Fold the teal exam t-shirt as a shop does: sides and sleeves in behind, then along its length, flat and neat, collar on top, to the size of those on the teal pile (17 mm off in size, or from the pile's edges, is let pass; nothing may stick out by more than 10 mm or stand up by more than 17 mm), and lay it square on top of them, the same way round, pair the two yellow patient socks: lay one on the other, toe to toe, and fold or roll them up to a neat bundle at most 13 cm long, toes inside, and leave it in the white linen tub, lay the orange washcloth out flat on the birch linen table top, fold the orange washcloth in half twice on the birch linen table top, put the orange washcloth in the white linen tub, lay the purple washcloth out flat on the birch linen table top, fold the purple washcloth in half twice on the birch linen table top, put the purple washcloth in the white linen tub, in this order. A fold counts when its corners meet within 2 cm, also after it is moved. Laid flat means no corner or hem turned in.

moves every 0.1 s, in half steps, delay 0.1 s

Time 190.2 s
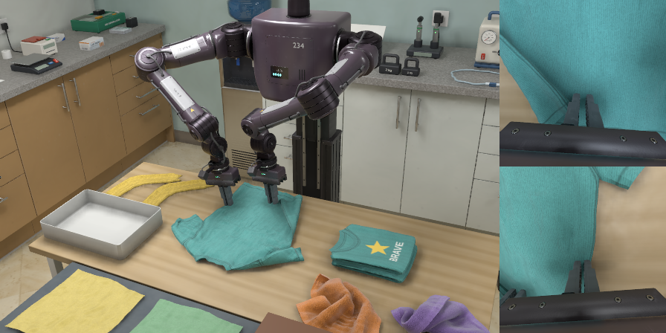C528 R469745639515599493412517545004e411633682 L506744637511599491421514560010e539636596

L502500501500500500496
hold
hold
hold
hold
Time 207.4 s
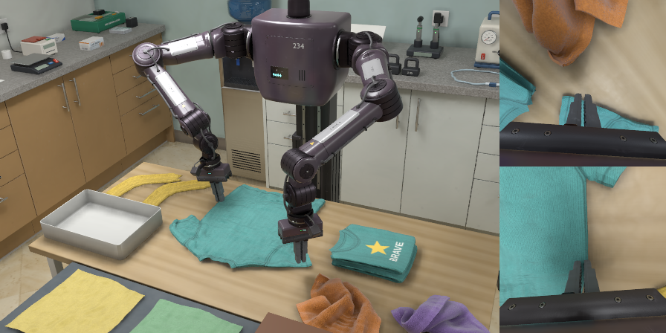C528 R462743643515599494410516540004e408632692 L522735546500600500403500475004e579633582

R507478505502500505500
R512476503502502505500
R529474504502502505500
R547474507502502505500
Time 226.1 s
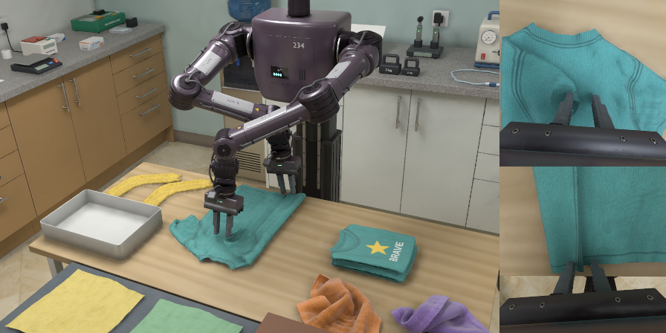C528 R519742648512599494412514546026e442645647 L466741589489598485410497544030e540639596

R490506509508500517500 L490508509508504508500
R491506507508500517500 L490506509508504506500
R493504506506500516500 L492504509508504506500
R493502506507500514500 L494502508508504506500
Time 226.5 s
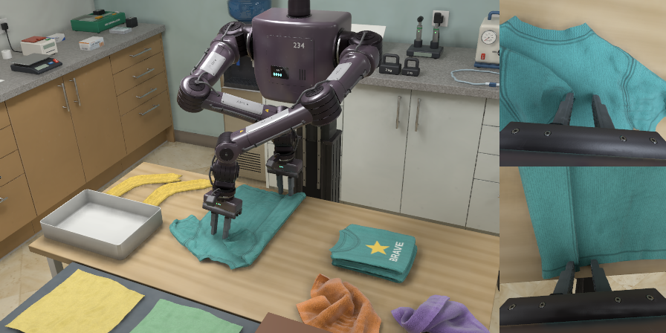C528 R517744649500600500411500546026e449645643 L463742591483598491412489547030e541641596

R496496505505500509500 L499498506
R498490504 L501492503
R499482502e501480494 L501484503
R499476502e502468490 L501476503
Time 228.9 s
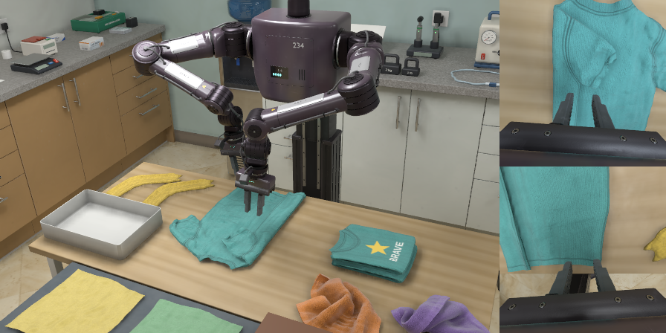C528 R479728659513599493412515546034e409629688 L491726597491600497412493547030e564630584

R420492478504498511500 L542500560501500494500
R420492474504498511500 L540500568502500495500
R421494470504498511500 L535500570503500493500
R427494466506498511500 L531500570503500493500e481494503
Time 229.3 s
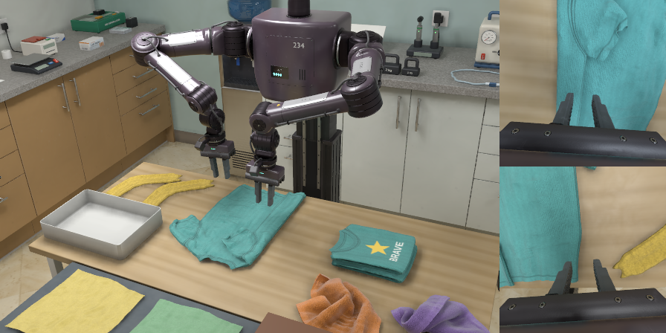C528 R463727654507600496411508544034e407625698 L499726609495600498411496546030e566631584

R436496461505498509500 L524498565502500495500e469480506
R447498457503498508500 L518500558500500496500e466490509
R458498456502498505500 L511502559
R467498455501498503500 L504502561e462498512
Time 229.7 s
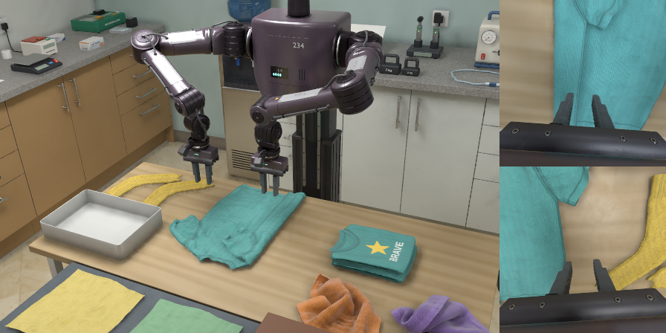C528 R447726645501600500410501543034e407622697 L504727625499600499411500546030e560629585

R472500455 L496504564e448490519
R475502457499498502500 L489508565e447502521
R478504455 L485510565e447516527
R481504454500498500500 L481510564e449516528
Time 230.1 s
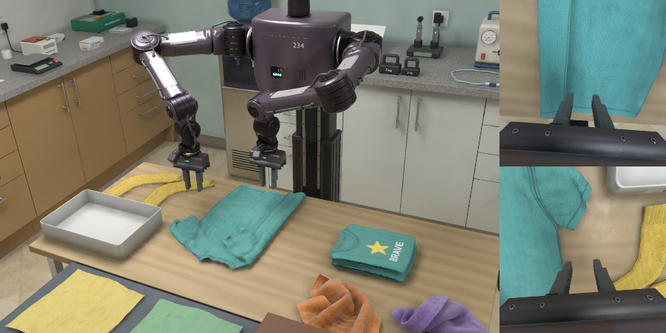C528 R441727635500600500409500542034e408622691 L502728638499600499411500546030e550629589

R482504455500498500500 L476510559e449518532
R482504457 L474510554
R483504460499498502500e510498467 L471510546
R484508462e513500464 L468512538
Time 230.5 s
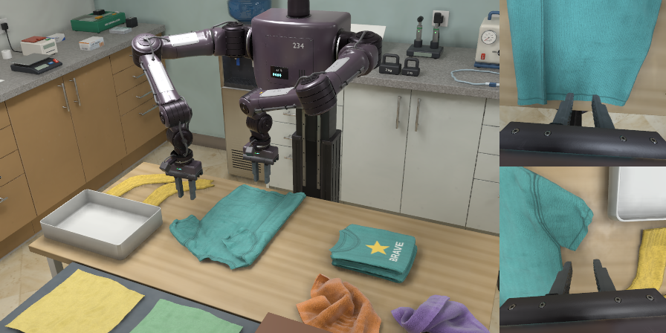C528 R436728624500600500409500541034e410622684 L497731651500600499411500546030e538633596

R484514462500498500500e513504464 L468516534502500501500
R484516462 L469516532
R485520465 L469518530
R488524467499498502500 L471520531
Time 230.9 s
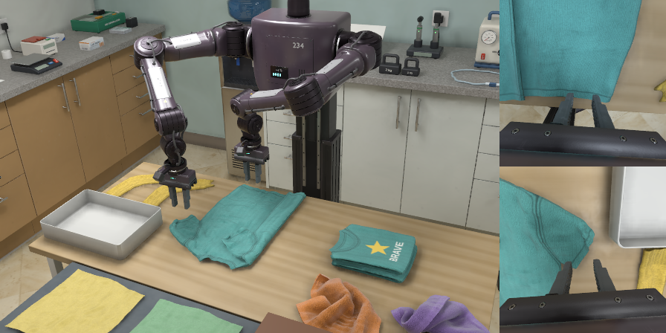C528 R432732616500600501408500539034e413622677 L489734658500600500411500546030e531637603

R489524469 L472520529e480528531
R490522472 L475518526e488538527
R495514482 L487510516e495526517
hold
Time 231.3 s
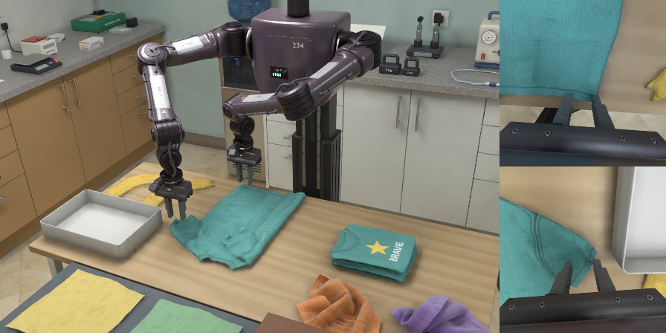C528 R429737609500600501408499539034e416626670 L483739664500600500411500546030e526643610

hold
hold
hold
hold
hold
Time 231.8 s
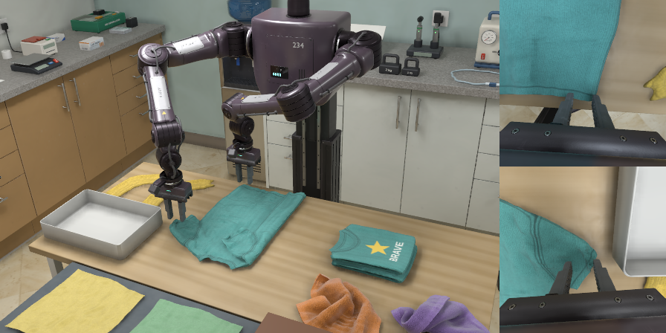C528 R429738609500600500408499539034e417626669 L483739664499600500411499546030e526644611

R502496501
hold
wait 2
R502504501 L502504501
R502510501 L502510501
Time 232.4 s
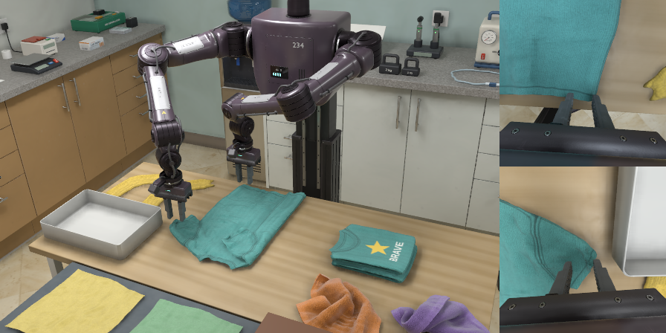C528 R429737609499600500408499539034e416626669 L483739664499600500411499546030e526644611

R503516499498498499500 L501514503
R503518499 L501514503e502520505
R502518501 L503514503498500499500e506528507
R500516500 L503514503e506524507
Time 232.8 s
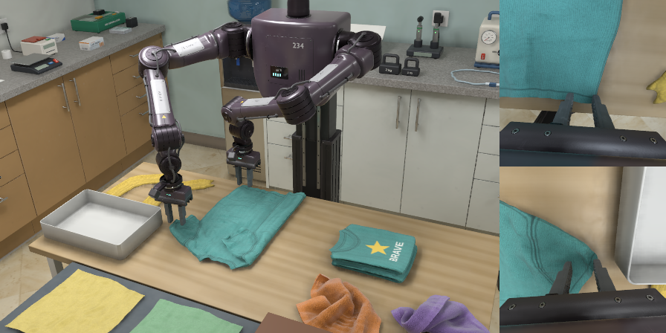C528 R429741609500600500407500538034e417628669 L482742665500600500411500546030e526646612

R501514498500500500500 L502512501e507520505
R503512499 L502510501e505518502
R502506501 Le504512502
L502500501
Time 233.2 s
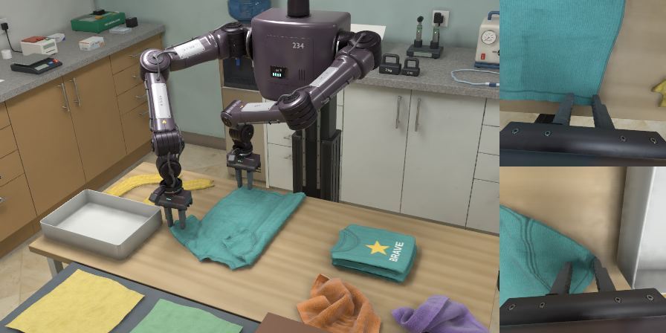C528 R428745608500600500407500538034e418630668 L482745665500600499411500546030e527651613

hold
hold
R504500502 L502500501
R503502499 L502502501
R503504499
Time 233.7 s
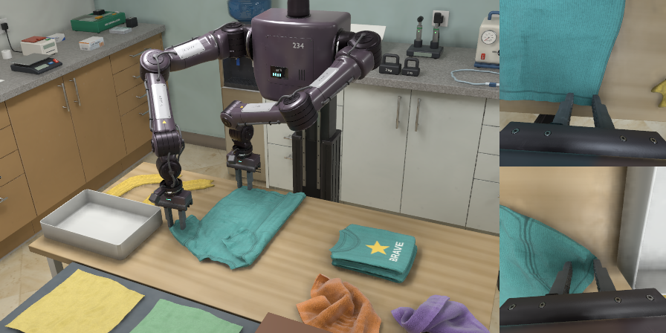C528 R428745608500600500407500538034e418631668 L482745665500600499411500546030e527652613

R504506502
R503506503 L502502501
hold
L503502499
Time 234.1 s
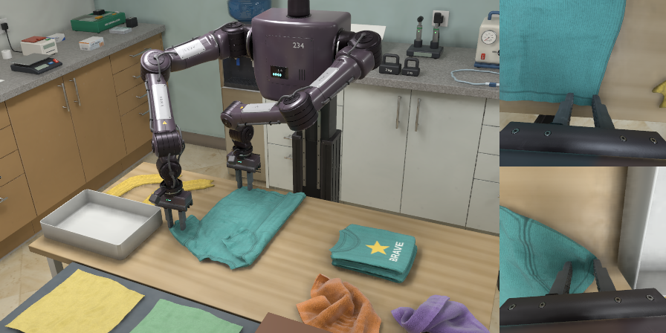C528 R428745608500600499407500538034e418631667 L482745665500600499411500546030e527652613

hold
L502504501
hold
hold
L503502499
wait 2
R504504502500500500495 L504502500500500500495
R506504501 L505504498
R509506500 L508504497
R510504498 L510502498
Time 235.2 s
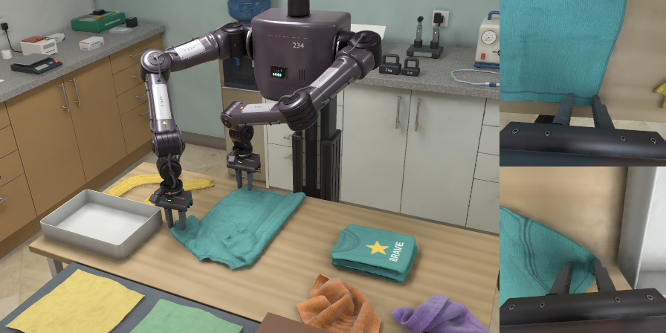C528 R428745608500600499407500538030e418631667 L482745665500600500411500546030e527652613

R509504500501500498495 L511504496
R509506500 L508504497500500500495
R509504500500500500495 L508502497
R511504500 L508504497500500500495
